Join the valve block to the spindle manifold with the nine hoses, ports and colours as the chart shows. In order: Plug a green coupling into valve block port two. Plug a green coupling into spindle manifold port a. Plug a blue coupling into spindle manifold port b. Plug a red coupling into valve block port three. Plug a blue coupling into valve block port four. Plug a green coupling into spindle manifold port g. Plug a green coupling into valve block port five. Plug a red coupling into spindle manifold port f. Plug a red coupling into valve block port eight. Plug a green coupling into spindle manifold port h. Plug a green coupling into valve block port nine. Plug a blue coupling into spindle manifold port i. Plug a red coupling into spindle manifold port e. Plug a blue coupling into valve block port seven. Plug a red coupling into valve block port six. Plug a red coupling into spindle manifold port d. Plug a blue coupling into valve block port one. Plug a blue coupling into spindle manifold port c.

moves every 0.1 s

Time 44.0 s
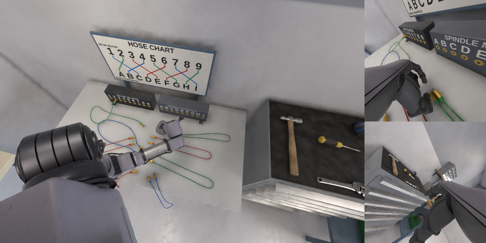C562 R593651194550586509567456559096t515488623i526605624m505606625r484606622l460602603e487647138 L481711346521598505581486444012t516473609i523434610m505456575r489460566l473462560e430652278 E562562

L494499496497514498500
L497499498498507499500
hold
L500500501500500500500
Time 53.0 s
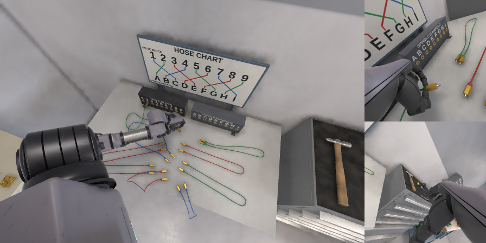C562 R592651195550586509567456560096t515488623i526605624m505606625r484606622l460602603e487648138 L494710350508599491424500435001t515466608i522445610m505455563r488457557l472460551e407640295 E562562

Li500505497
hold
hold
L501500499499496500500t501494497i499506497
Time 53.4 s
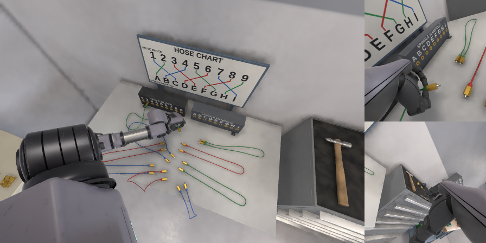C562 R592651195550586509567456560096t515488623i526605624m505606625r484606622l460602603e487648138 L494710350508599491424500435001t515466608i522445610m505455563r488457557l472460551e407640295 E562562

L501500498498491500500r500500499
L503500497497484499500t501493497i499507497
L504500496496478499500
L506500494495471500500
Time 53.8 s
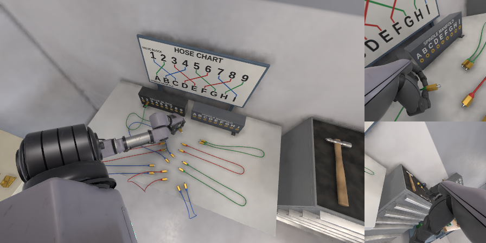C562 R591647193550586509567456559096t515488623i526605624m505606625r484606622l460602603e486644136 L495706347511599488443497418000t514466608i522446610m505455563r488457556l472460551e409639288 E562562

L507500493494466500500t502493497i499507496l500499499
L507500493494465500500t502491496i499508494
L506500494494465500500t503490496i499510494
L506500494493465500500t503488495i499511493m500500499
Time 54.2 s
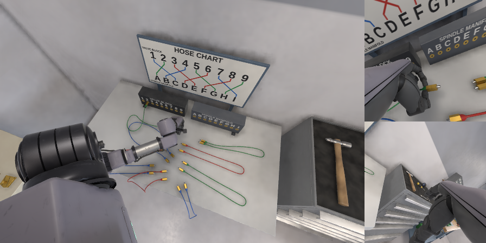C562 R591647193550586509567456559096t515488623i526605624m505606625r484606622l460602603e486644136 L498706344518598487483490402000t514465608i521446609m505455563r488457556l472459551e419646279 E562562

L507500493493464500500t503487494i499512493
L507500493493464501500t504486493i499513492
L507500492493465501500
L506500493493465500500
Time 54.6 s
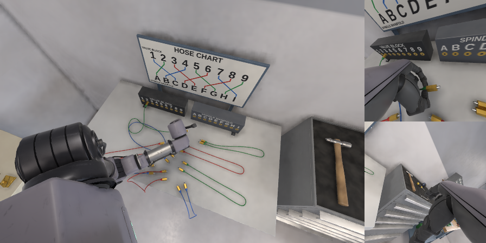C562 R592651195550586509567455560096t515488623i526605624m505606625r484606622l460602603e487648138 L502709343526596488538479410000t514465608i521446609m505455562r488457556l472459551e433654275 E562562

L506500493493464500500
L507500493493464501500
L508500492493463501500
L507501492493465500500
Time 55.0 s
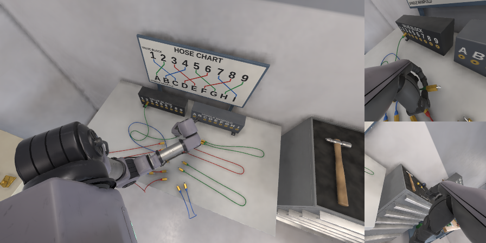C562 R592651195550586509567455560096t515488623i526605624m505606625r484606622l460602603e487648138 L505709340531595494577471443000t514465608i521446609m505455562r488457556l472459551e445655275 E562562

L506500493493465500500
L506500494493466500500
L507500496493468500500
L508501500494474500500
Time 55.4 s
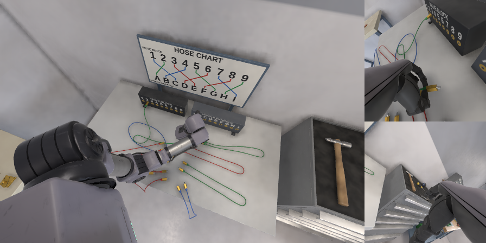C562 R592651195550586509567456560096t515488623i526605624m505606625r484606622l460602603e487648138 L507709338533594500594467487000t514465608i521446609m505455562r488457556l472459551e454654279 E562562

L507502506496482500500
L506503511498490500500t504488495i499511493
L505503514499495501500t504493497i500507496
L505503511t504494498i500506497
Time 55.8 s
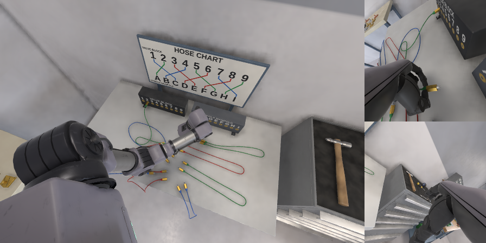C562 R591647193550586509567456559096t515488623i526605624m505606625r484606622l460602603e486644136 L510707341532595502595468501000t514465608i521446610m505455562r488457556l472459551e459649284 E562562

L503502507
L501501503
Lt502493497
hold
